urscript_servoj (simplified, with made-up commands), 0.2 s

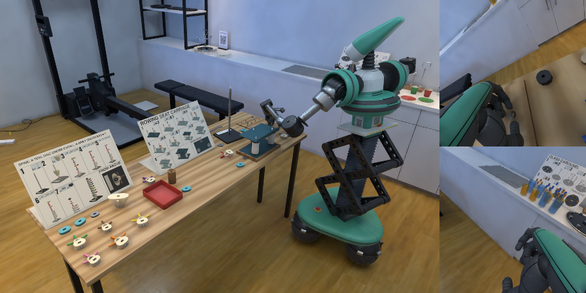R joints 116 78 -118 116 -134 63 -71, 547 -363 169, 27 22 -94, 64 -77 1, 34, tips 16 13 110, 15 80 110, 6 44 74, -10 40 66, -21 39 60. L joints 18 48 -14 98 74 -66 -45, 486 272 16, 0 0 -100, -57 82 0, 12, tips 17 -28 106, 17 -66 108, 6 -43 75, -10 -40 66, -21 -39 60. Torso joints 212. Base. Camera -1009 1512 940, 76 -43 -49, -49 -87 1
right: servoj([2.0168, 1.3649, -2.0613, 2.0163, -2.3402, 1.0929, -1.2423])
right: rq_move(165)
right: set_thumb([0.016, 0.013, 0.110])
right: set_index([0.015, 0.080, 0.110])
right: set_middle([0.006, 0.044, 0.074])
right: set_ring([-0.010, 0.040, 0.066])
right: set_little([-0.021, 0.039, 0.060])
left: servoj([0.3194, 0.8296, -0.2492, 1.7018, 1.2844, -1.1473, -0.7857])
left: rq_move(223)
left: set_thumb([0.017, -0.028, 0.106])
left: set_index([0.017, -0.066, 0.108])
left: set_middle([0.006, -0.043, 0.075])
left: set_ring([-0.010, -0.040, 0.066])
left: set_little([-0.021, -0.039, 0.060])
set_torso([0.212])
set_base([0.000, 0.000, 0.0000])

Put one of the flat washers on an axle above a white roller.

right: set_middle([0.006, 0.044, 0.075])
right: set_ring([-0.010, 0.040, 0.065])
right: set_little([-0.021, 0.039, 0.059])
left: servoj([0.3543, 0.8065, -0.2711, 1.6624, 1.2721, -1.1481, -0.7941])
left: set_index([0.017, -0.067, 0.107])
left: set_little([-0.021, -0.039, 0.059])
set_base([0.000, 0.000, 0.0001])
